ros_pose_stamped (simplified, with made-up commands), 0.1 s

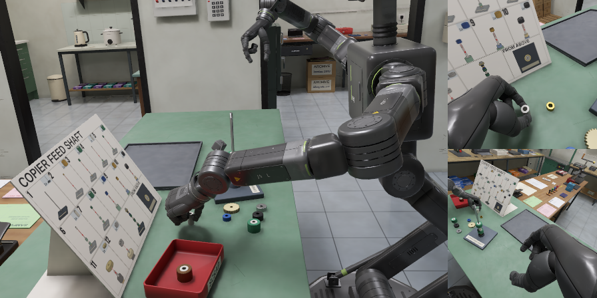R 377 -193 337, -17 39 -91, 92 40 0, 26, tips 15 18 124, 15 75 125, 6 44 74, -10 40 66, -21 39 59. L 552 329 30, -5 -42 -91, -99 13 0, 3, tips 15 -34 124, 16 -59 125, 6 -44 66, -10 -40 58, -21 -40 53. Base. Camera 364 1199 540, 10 -93 -35, -99 -8 -6
right_pose: {position: {x: 0.3768, y: -0.1930, z: 0.3369}, orientation: {x: -0.537, y: -0.816, z: -0.118, w: 0.181}}
right_gripper: {position: 0.0259}
right_thumb: {thumb_x: 0.0155, thumb_y: 0.0183, thumb_z: 0.1242}
right_index: {index_x: 0.0152, index_y: 0.0749, index_z: 0.1252}
right_middle: {middle_x: 0.0063, middle_y: 0.0435, middle_z: 0.0740}
right_ring: {ring_x: -0.0096, ring_y: 0.0404, ring_z: 0.0656}
right_little: {little_x: -0.0213, little_y: 0.0394, little_z: 0.0595}
left_pose: {position: {x: 0.5516, y: 0.3288, z: 0.0300}, orientation: {x: 0.643, y: -0.735, z: 0.143, w: 0.163}}
left_gripper: {position: 0.0027}
left_thumb: {thumb_x: 0.0154, thumb_y: -0.0338, thumb_z: 0.1235}
left_index: {index_x: 0.0163, index_y: -0.0586, index_z: 0.1248}
left_middle: {middle_x: 0.0064, middle_y: -0.0444, middle_z: 0.0664}
left_ring: {ring_x: -0.0096, ring_y: -0.0403, ring_z: 0.0582}
left_little: {little_x: -0.0214, little_y: -0.0399, little_z: 0.0528}
base: {forward: 0.0000, left: 0.0000, turn_left: 0.000}

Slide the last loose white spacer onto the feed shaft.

right_pose: {position: {x: 0.3766, y: -0.1929, z: 0.3370}, orientation: {x: -0.537, y: -0.816, z: -0.117, w: 0.181}}
right_gripper: {position: 0.0263}
right_thumb: {thumb_x: 0.0156, thumb_y: 0.0184, thumb_z: 0.1243}
right_index: {index_x: 0.0152, index_y: 0.0746, index_z: 0.1252}
right_middle: {middle_x: 0.0063, middle_y: 0.0436, middle_z: 0.0741}
right_ring: {ring_x: -0.0097, ring_y: 0.0402, ring_z: 0.0654}
right_little: {little_x: -0.0213, little_y: 0.0396, little_z: 0.0595}
left_pose: {position: {x: 0.5506, y: 0.3246, z: 0.0718}, orientation: {x: 0.643, y: -0.735, z: 0.144, w: 0.162}}
left_gripper: {position: 0.0000}
left_thumb: {thumb_x: 0.0169, thumb_y: -0.0445, thumb_z: 0.1197}
left_index: {index_x: 0.0180, index_y: -0.0476, index_z: 0.1212}
left_middle: {middle_x: 0.0064, middle_y: -0.0444, middle_z: 0.0634}
left_ring: {ring_x: -0.0096, ring_y: -0.0413, ring_z: 0.0562}
left_little: {little_x: -0.0212, little_y: -0.0403, little_z: 0.0519}
base: {forward: 0.0000, left: 0.0001, turn_left: 0.000}
